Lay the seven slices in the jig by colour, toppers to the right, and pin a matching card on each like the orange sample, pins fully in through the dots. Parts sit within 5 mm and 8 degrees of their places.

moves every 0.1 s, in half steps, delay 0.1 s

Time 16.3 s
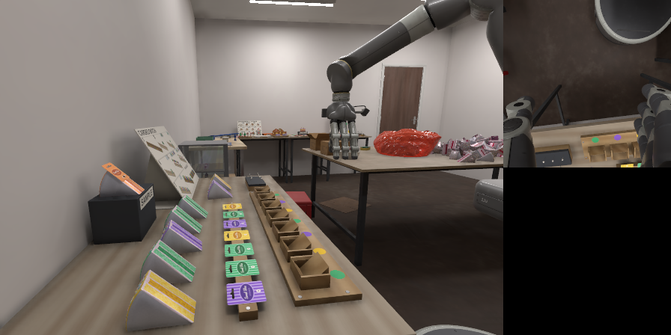C511 R581528481500600500493500400152t500408676i530590678m500590678r470590678e651424419

hold
E509511
E529535
E553564
E568582
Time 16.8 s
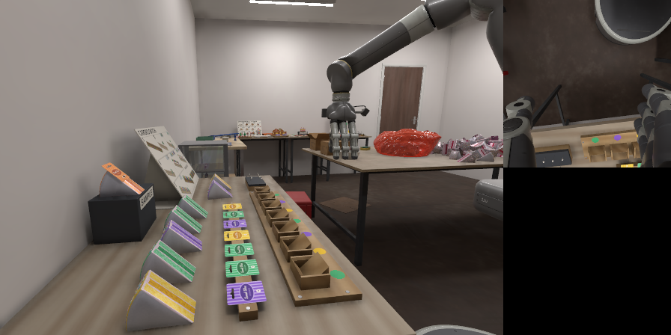C511 R581528481500600500493500400152t500408676i530590678m500590678r470590678e651424420

E565579
E544555
hold
hold
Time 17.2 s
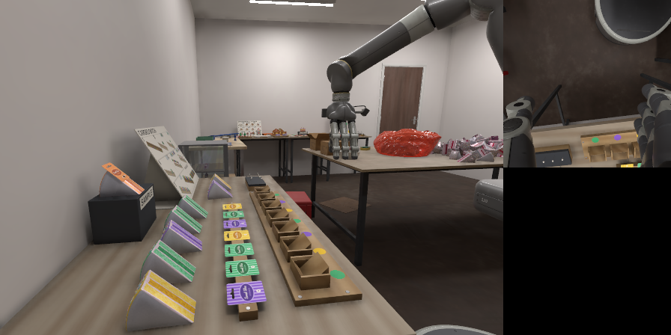C511 R581528481500600500493500400152t500408676i530590678m500590678r470590678e651424420

hold
hold
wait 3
B507500497
B520500492
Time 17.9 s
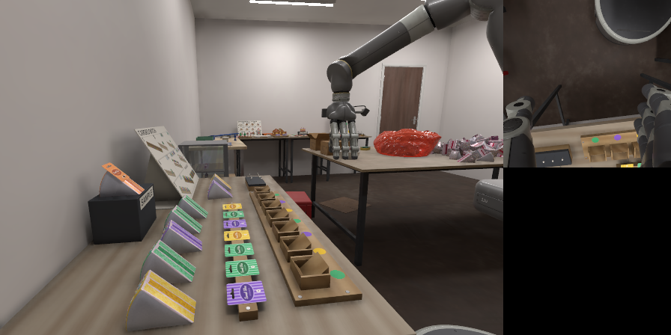C511 R581528481500600500493500400152t500408676i530590678m500590678r470590678e651424419

B534500487
B546499483
B554499479
B557499479
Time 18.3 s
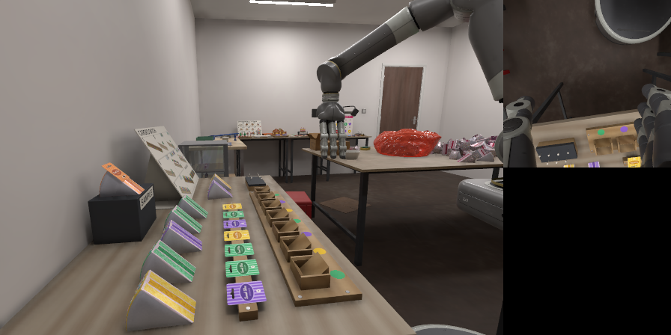C511 R571527486500600500490500401152t500408676i530590678m500590678r470590678e638424422

R500500500 B556499479
B550499480
B541499484
B529500490
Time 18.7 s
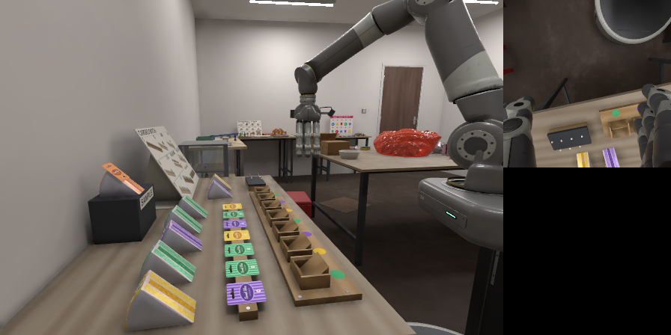C511 R553528496500600500483500401152t500408676i530590678m500590678r470590678e616424428

B515500496
hold
hold
R500500500
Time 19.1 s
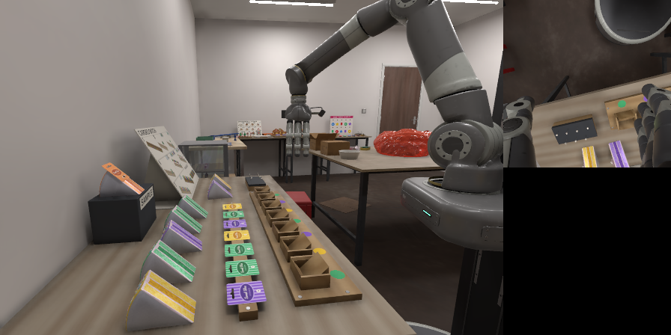C511 R547528499500600500481500402152t500408676i530590678m500590678r470590678e609424430

hold
hold
hold
Ri500501500r500501500
Ri500508497r500508497
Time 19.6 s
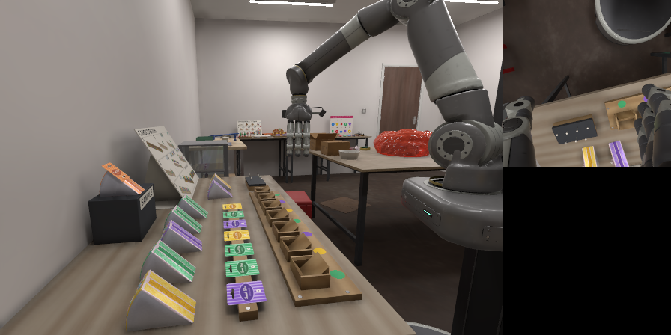C511 R547528499500600500481500402152t500408676i530590678m500590678r470590678e609424430

Ri500517491r500517491
Ri500528483r500528483
Ri500523485r500523485
Ri500516489r500516489
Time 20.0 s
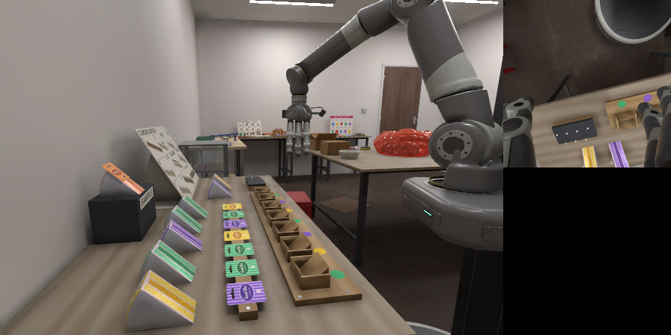C511 R547528499500600500481500402152t500407676i530613666m500590678r470613666e609424430

Ri500508493r500508493
hold
Ri500502498r500502498
R495500495t500506500m500494500
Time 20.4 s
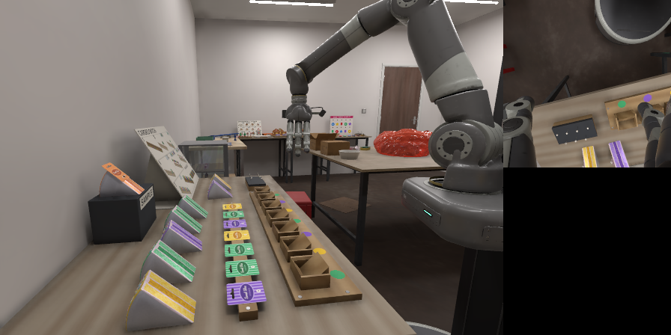C511 R547528499500600500481500402152t500407676i530621660m500590678r470621660e609424430

R475498481500498502500t500512500m500488500
R453498466501496504500t500511500m500489500
R433504453501496506500t500510499m500490499
R421512445499496506500t500508499m500490499
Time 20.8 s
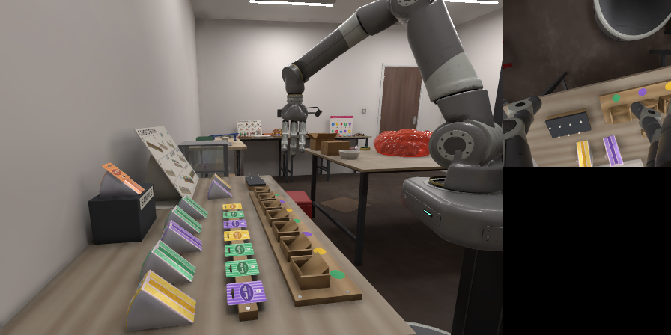C511 R540527494498600500483500401136t500419676i530622660m500578679r470622660e608424429

R413514441499494506500t500507500m500489500
R413514439500494508500t500506500m500488500
R412516437500494508500t500507500m500488500
R413516439502494508500t500508500m500488500
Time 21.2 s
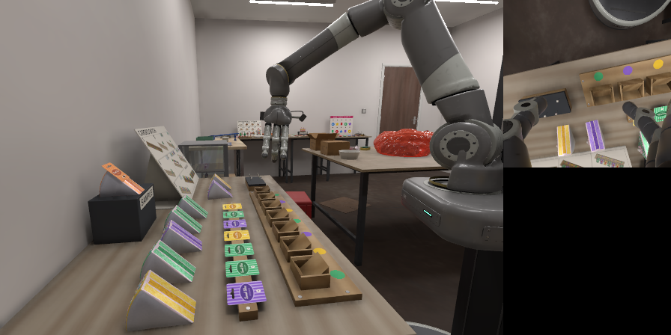C511 R520531480493600500487499401113t500427676i530622659m500564678r470622659e602426429

R413518439502494508500t500508499m500488500
R415516438500492508500t500508499m500488500
R415516438500492508500t500509500m500488500
R413516441500494508500t500509500m500488500
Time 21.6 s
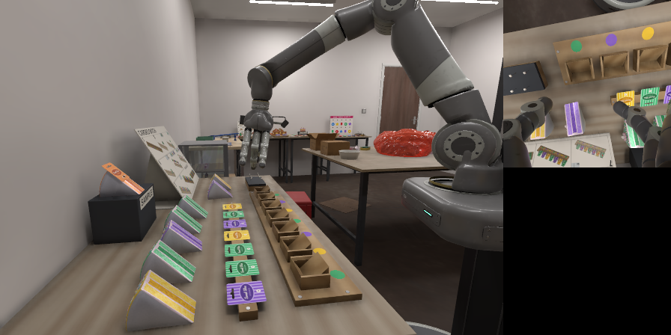C511 R501534467488599500492499400089t500436676i530622659m500549678r470622659e594429429

R413516439500494508500t500510500m500490500
R413516439500494508500t500510500m500495500
R415518438500494508500t500510500m500497500
R415518440500494510500t500512500m500498500
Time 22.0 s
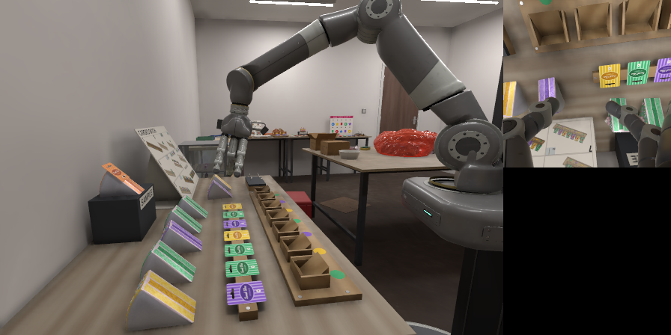C511 R481538453484599500496499400068t500447676i530622659m500539678r470622659e583434429

R413518441502494510500t500512500
R415518440502494508500t500503500i500502498m500494499r500502498
R418520444500494508500t500501500i500503497m500499500
R426518450500496508500t500503500m500497500
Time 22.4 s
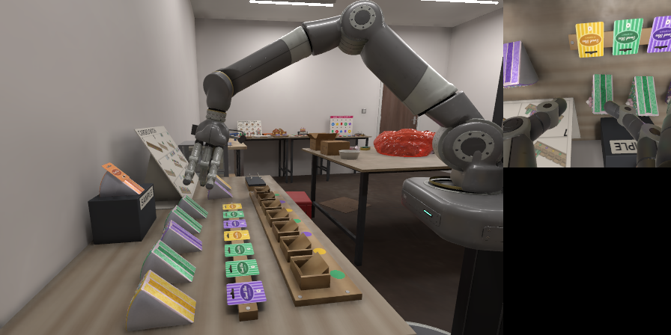C511 R464542441479598500500500400056t500457676i530622659m500536678r470622659e571441427

R446516464501496506500t500510498i500500499m500489497r500501499
R465514476501496506500t500504500i500503497m500502500r500504497
R481508490i500505496r500505496
R493502498i500505496r500504497
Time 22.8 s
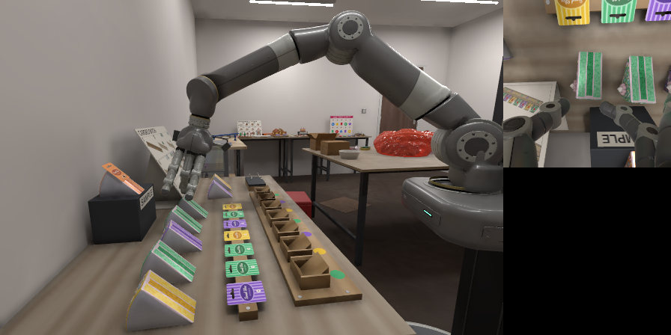C511 R451546432475597499503500400047t500462675i530619662m500532677r470622659e562448425

Ri500505496
R500502500
Ri500501499
R500500500
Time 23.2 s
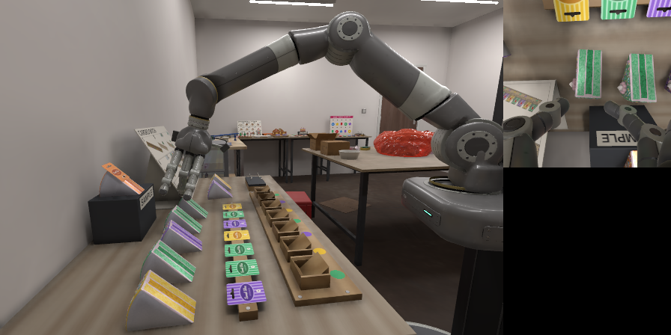C511 R451546432474597499503500400052t500461676i530625657m500537678r470624657e562449425

R500502500
R500514498498500500500
R500528498496498499500
R500536498494498499500
R500534500496498501500
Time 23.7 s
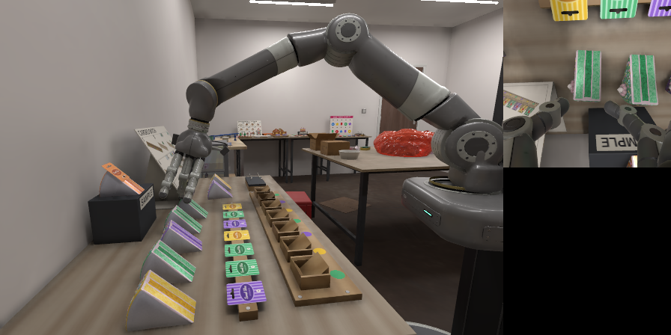C511 R450548431474597498504499400053t500461676i530625657m500537678r470625657e561450426

R500526500
R500518500
R500510500
hold
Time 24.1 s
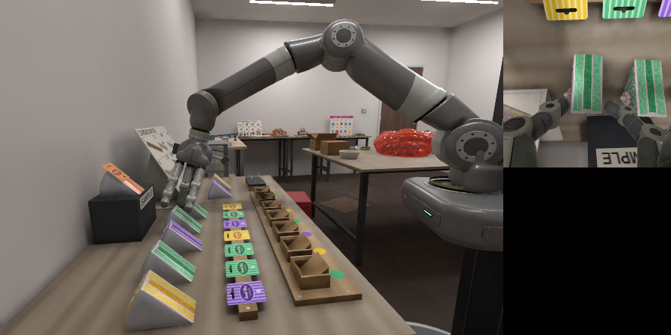C511 R450555431474597496505497400053t500461676i530625657m500537678r470625657e560452427

hold
Rt500505500m500495500
hold
Rt500505500
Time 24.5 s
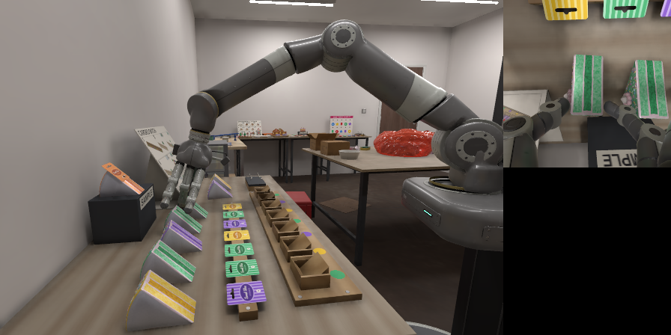C511 R450556431474597496505497400048t500463676i530625657m500534678r470625657e560452428

Rt500505500m500496500
Rt500501500m500499500
Rt500503499i500498502m500495499r500498502
R502494501500500498500t500503499i500494505m500494499r500493506
R507474504501500494500t500504499i500493506m500493499r500493506
R516456515501498487500t500504499i500493506r500492506
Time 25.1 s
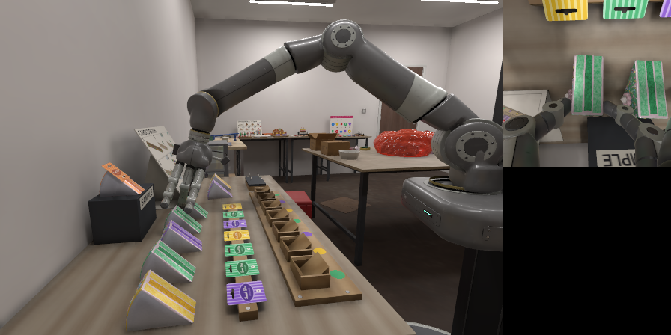C511 R451555431475597496505497400043t500466676i530623659m500532678r470622659e560452428

R536452530501498479500t500505499i500492506r500492506
R557460546504498472500i500494504r500492506
R567466556503496468500i500497502r500492505
R572472557502496467500t500504499i500496503r500495503
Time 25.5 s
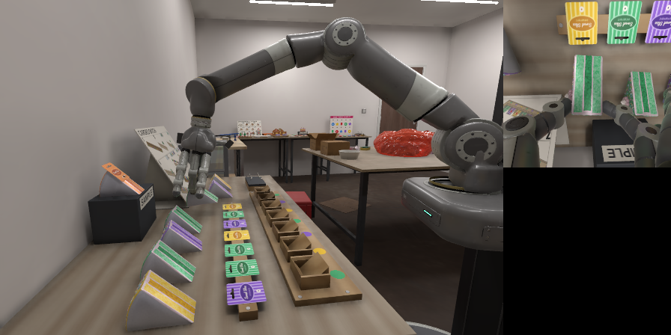C511 R457547436486599496506497400042t500466676i530614666m500531678r470614666e561451427

R574480558504498466500i500495503r500497502
R574484560504498466500i500496502r500498501
R574486560504496466500
R576490560504496466500t500504499i500497501m500494498r500498501
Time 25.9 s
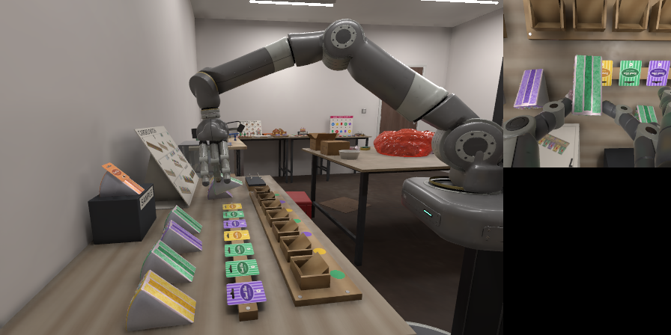C511 R473541448509600499508498400041t500467676i530609669m500531678r470607670e561451429

R576492560504498466500
R574494558504498466500
R569498555505496468500
R558504545504498472500
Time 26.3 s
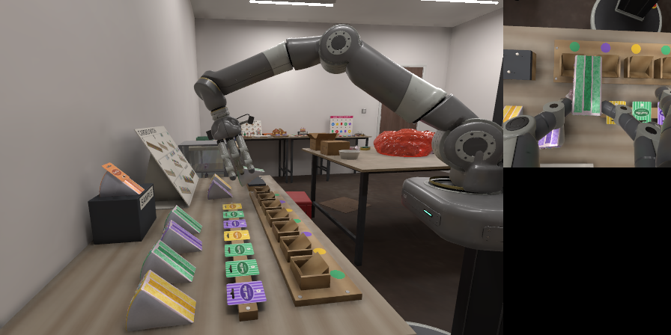C511 R492538463535594502510498401039t500467676i530605671m500530677r470605671e560454431

R543510533503498479500
R526514522503498487500
R513512511502500491500
R505508503
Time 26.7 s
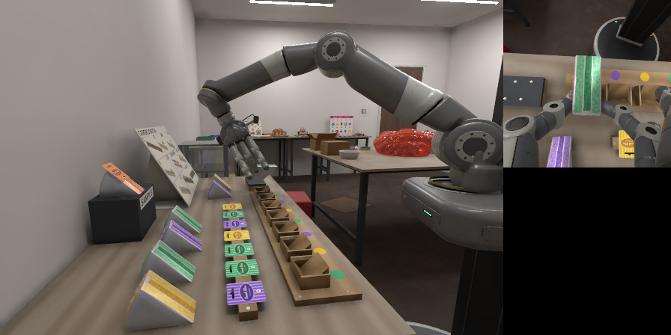C511 R502540471548588505512499401039t500467676i530605671m500529677r470605671e558456433

hold
hold
hold
hold
R502514500
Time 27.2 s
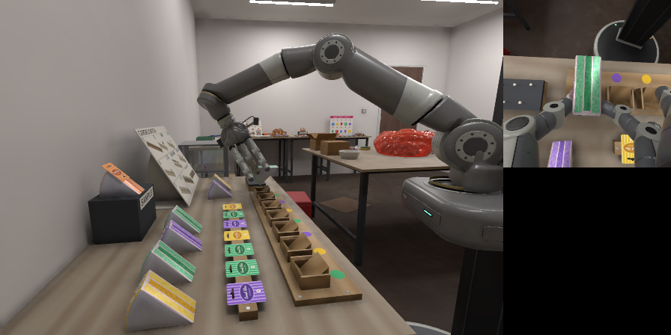C511 R503541471550587505512499401038t500467675i530605671m500529677r470605671e557458433

R502528501
R502536501
R500536500
R500530498
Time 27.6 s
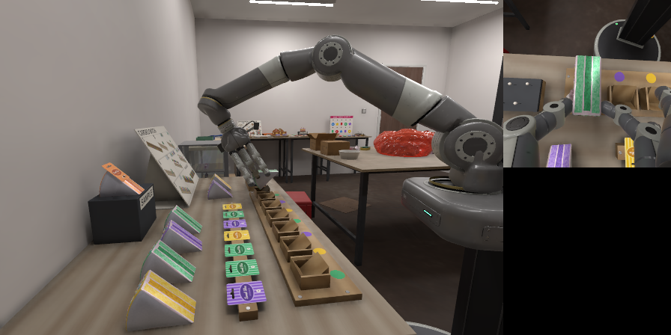C511 R503546471550586505512499401038t500467675i530605671m500529677r470605671e557459434

R500522500
R500512500
hold
hold
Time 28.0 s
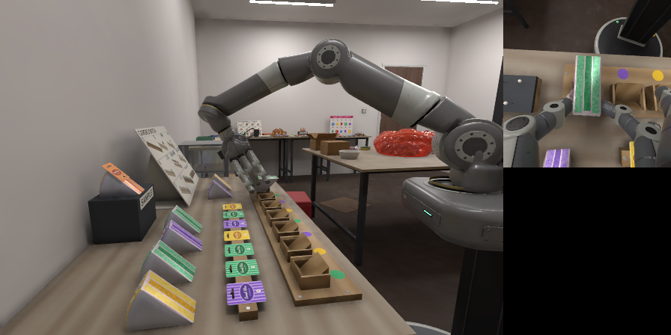C511 R503551471550586505512499401038t500467675i530605671m500529677r470605671e556460434

hold
Rm500497500
Rt500501500m500499500
Rt500499500m500501500
Rt500498500m500502500
Rt500496500m500503500
Rt500495500m500504500
hold
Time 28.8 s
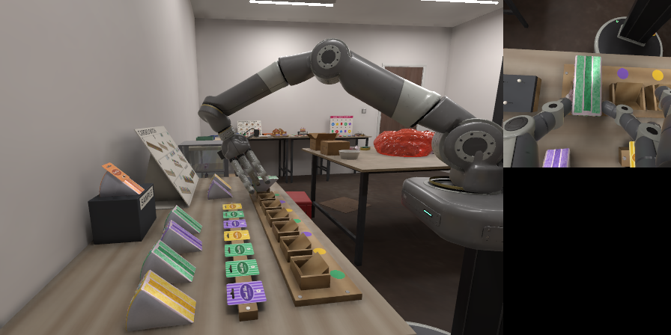C511 R503551471550587505512499401043t500465675i530605671m500532677r470605671e556460434

Ri500506497m500503500r500505497
Ri500511493m500503500r500512492
Rt500499500i500514490r500514490
R500496500i500512491r500512491
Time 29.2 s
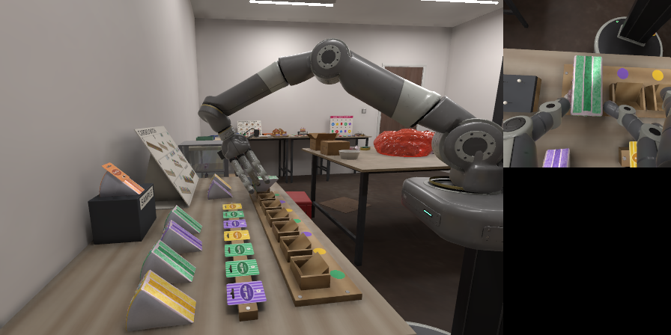C511 R503551471550587505512499401050t500462675i530612666m500535677r470613666e556460434

R500476500i500508494r500508493
R499456494i500505496r500505496
R486456466500500502500i500503498r500503497
R470472437501500504500i500502498
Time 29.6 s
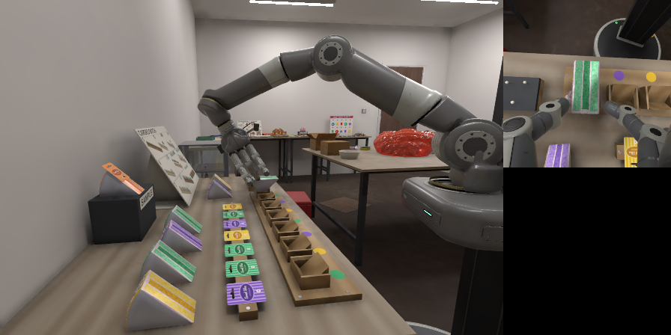C511 R502545470549587505512499401051t500461675i530623658m500536677r470623658e557458433

R461494417499500504500r500501499
R460512411499500504500
R458524413499498504500
R458528413499498506500i500503497
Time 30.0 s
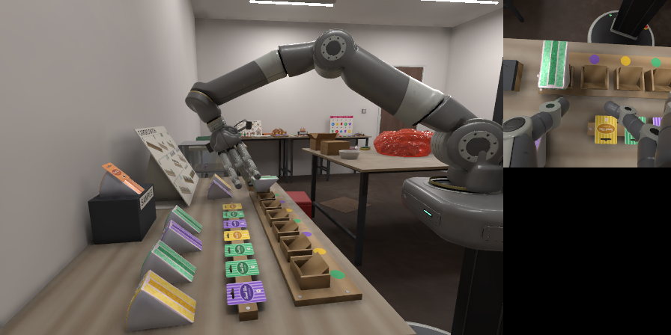C511 R494544452546589505512499401051t500461675i530620661m500536677r470625657e555457426

R458530413499500506500i500503497
R461530415499500506500i500503497
R462532421i500503497
R468530430499500504500i500503497
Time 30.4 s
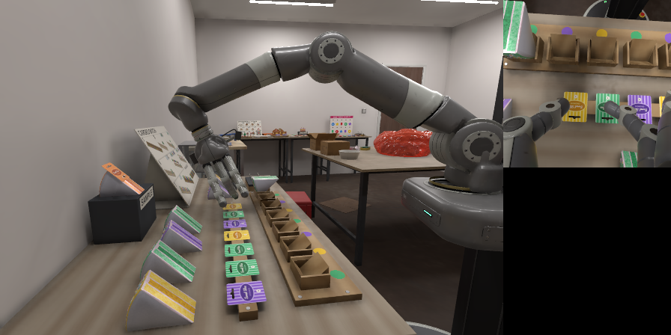C511 R484551433543590505513500401051t500461675i530617663m500536677r470625657e550461419

R475524448499500504500
R484518467499500504500i500505496
R492512483i500506495
R499506494i500505496
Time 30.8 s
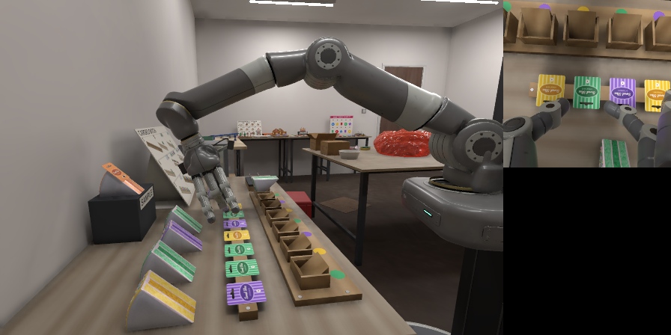C511 R480556422541591505513500401051t500461675i530617664m500536677r470625657e546465415

Ri500505496
Ri500505496
Ri500505496
hold
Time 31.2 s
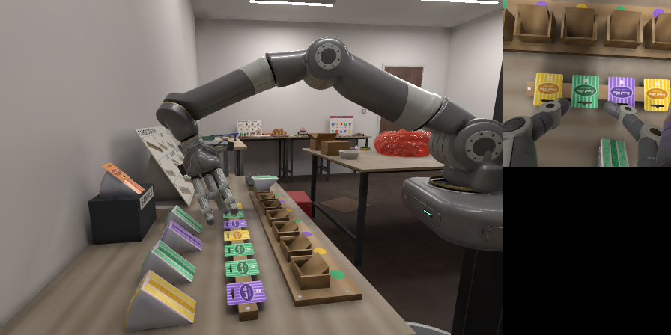C511 R480557422541591505513500401051t500461675i530622660m500536677r470625657e546466415

R500500500t500504500m500497500
R498506499m500496500
R498512499t500504500
R500516500t500504500m500496500
R500516500t500504500m500496500
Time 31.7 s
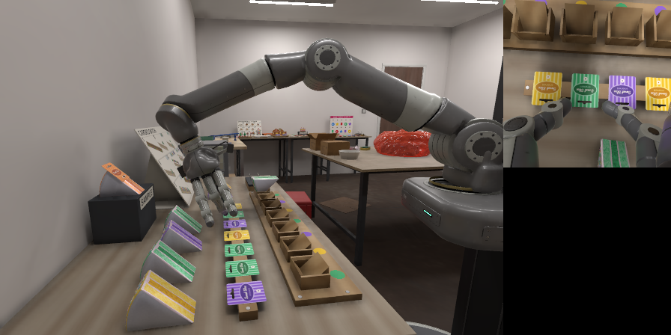C511 R479559422541591505513500401044t500465675i530623659m500533677r470625657e546466415

R500514500t500501500m500499500r500500501
R500510500t500503499i500498501m500495499r500496504
Rt500501500i500502498m500499500r500500501
Rt500503500i500500499m500495500r500496503
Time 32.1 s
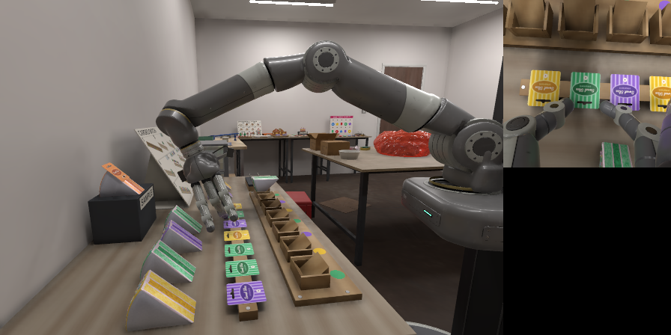C511 R479561422541591505513500401037t500468675i530620661m500529677r470623658e545467415

R500500500t500500501i500505495m500500501r500501499
Rt500503500i500502498m500496500r500499501
Ri500506495m500498501r500505495
Rt500504500m500496500
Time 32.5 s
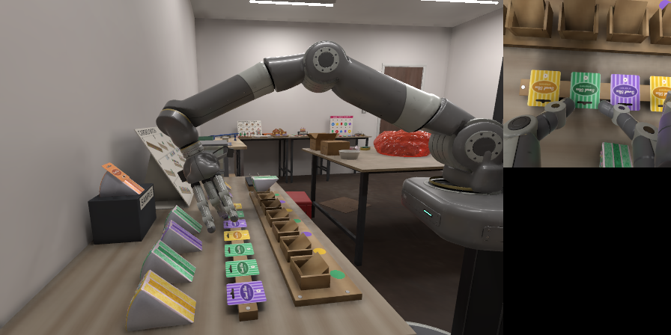C511 R479561422540591505513500401033t500470676i530618663m500526678r470620661e545467415

Rt500504500m500496500
Rt500504500i500503497m500495500
Rt500504500m500496500
Rt500500501m500499500
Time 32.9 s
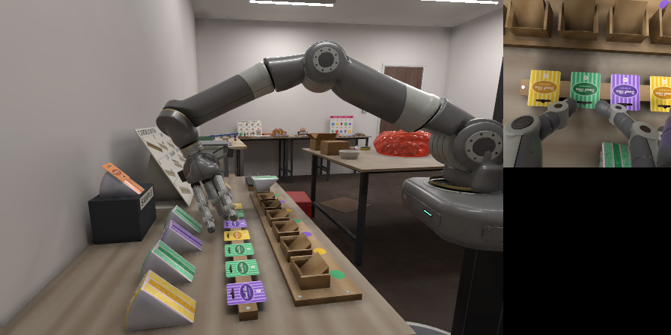C511 R479561422540591505513500401026t500473676i530624658m500523678r470619662e545467415

R500496502t500501500i500500499m500497499r500503497
R501478506i500499500r500502498
R505458513i500499500r500502498
R513446536i500501499r500502498
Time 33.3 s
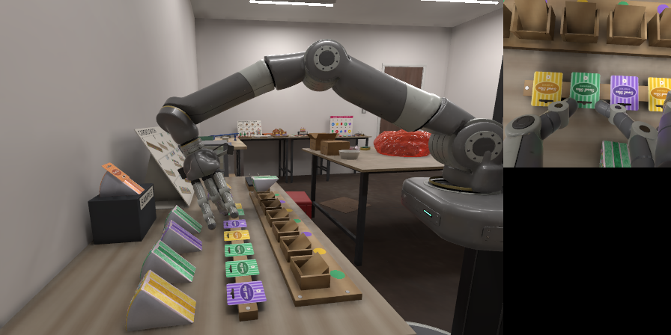C511 R479558423540591505513499401025t500473676i530618663m500522678r470617663e546467415

R523442558
R528448573
R530456581
R531462583
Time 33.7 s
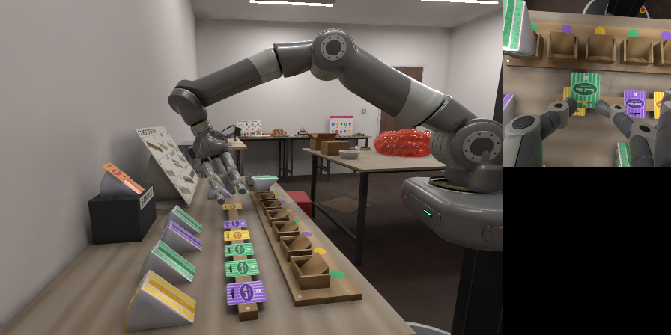C511 R485546436540592505513499401025t500473676i530616665m500522678r470615665e551460419

R533466585
R534468587
R532474589
R531486583
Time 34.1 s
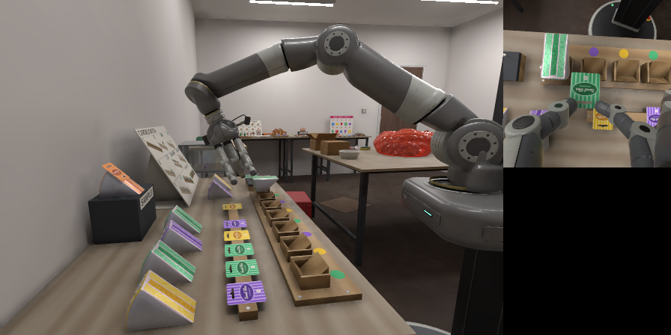C511 R491540453540591504513499401025t500473676i530616665m500522678r470615665e557455426

R528500571
R518514549
R509520527
R504516507
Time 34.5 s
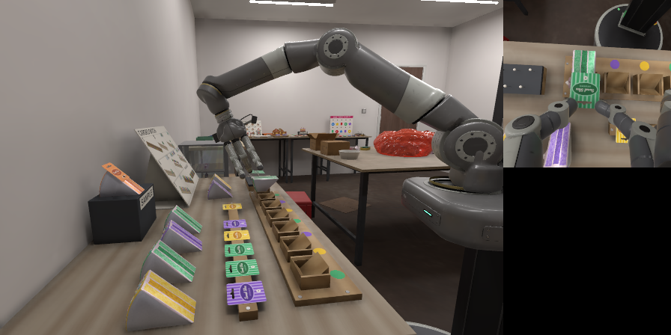C511 R497540469540591504513499401025t500473676i530616665m500522678r470615665e559455432

R502508501
hold
hold
R500500500
hold
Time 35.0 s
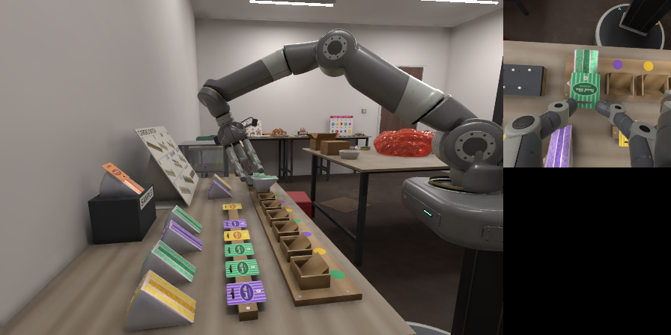C511 R497541470540591505513499401025t500473676i530616665m500522678r470615665e559455432

R500502500
R500508500
R500514498
R500516498
R500514500
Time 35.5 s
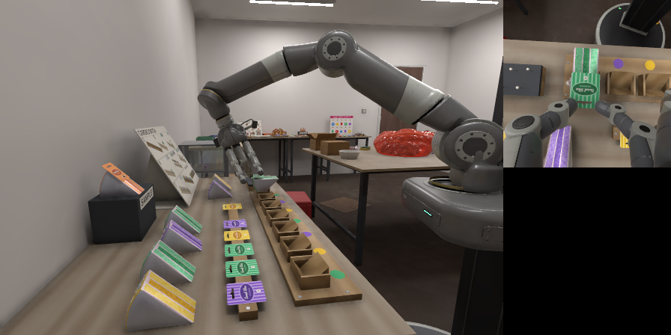C511 R497544469541591505513499401025t500473676i530616665m500522678r470615665e559456433

R500508500
hold
hold
Rt500501499i500505496m500498499r500505496
Rt500500499m500500499
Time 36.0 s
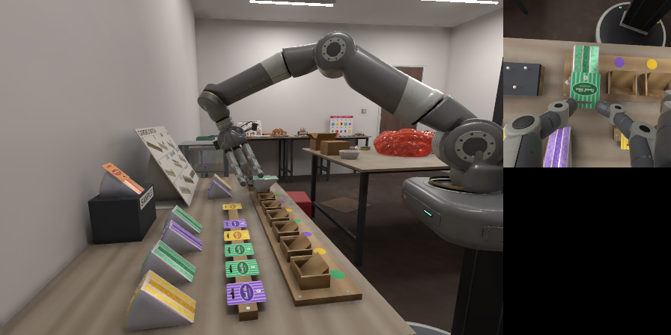C511 R497545469541591505513500401025t500473676i530616665m500522678r470615665e558456433

Rt500497500i500505496m500504500r500509493
Rt500496500i500505496m500507500r500509492
Ri500505495r500505495
Rr500503497
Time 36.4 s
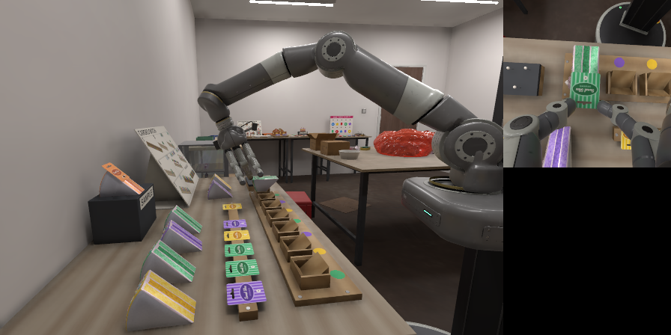C511 R497545469540591505513499401030t500471676i530621661m500525678r470622660e558456433

R500498500i500504496
R500488500
R500478500
R500474500
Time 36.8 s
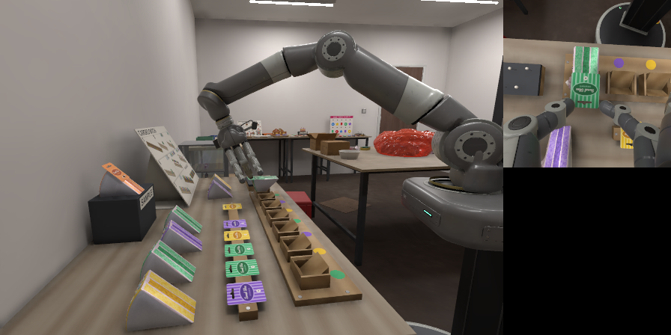C511 R497543469540591505513499401036t500469676i530621661m500529678r470625657e559456433

R500478500
R500486500
hold
Ri500505496
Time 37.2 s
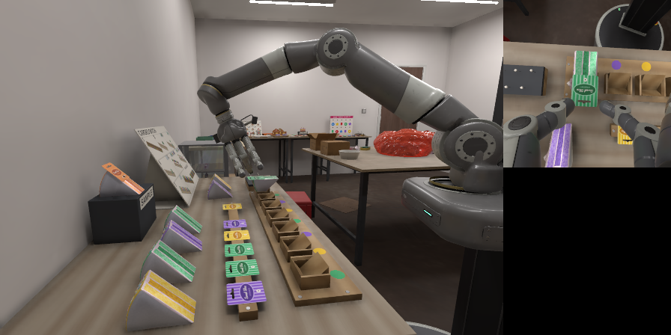C511 R497539469540591505513500401036t500469676i530621660m500529678r470625657e559455432

hold
Rt500499500i500503497
Rt500491503m500509503
Rt500471506m500529505
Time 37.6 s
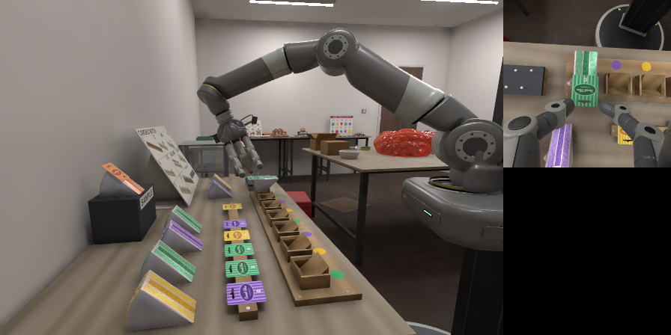C511 R497539469540591505513500401037t500469676i530624657m500529678r470625657e559455432

Rt500452504m500545503
Rt500449497m500545498
Rt500466495m500534495
hold
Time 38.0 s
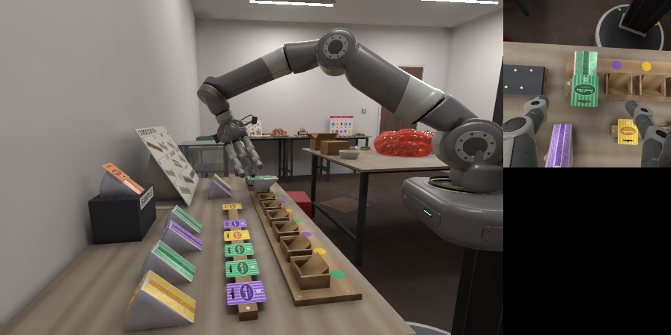C511 R497539469540591505513499401133t500421680i530625657m500578682r470625657e559455432

Rt500490497
Rt500493497m500503499
R500498502t500501498m500497499
R501492506502508501500t500511499m500489499
